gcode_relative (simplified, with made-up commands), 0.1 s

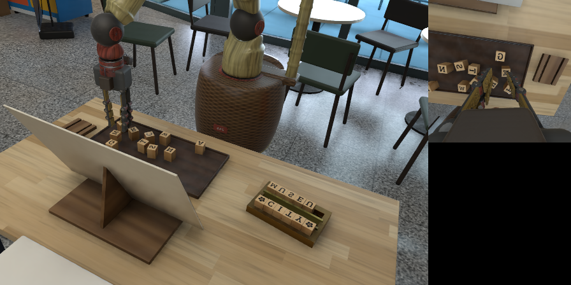R 576 -189 90, 0 1 -100, 15 -99 -1, 37. Base. Camera 1265 405 668, -75 -30 -59, -42 90 7

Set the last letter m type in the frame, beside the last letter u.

G91 G1 X-0.1 Y-4.0 Z-3.1 A0.0 B0.0 C-0.3 S37.3
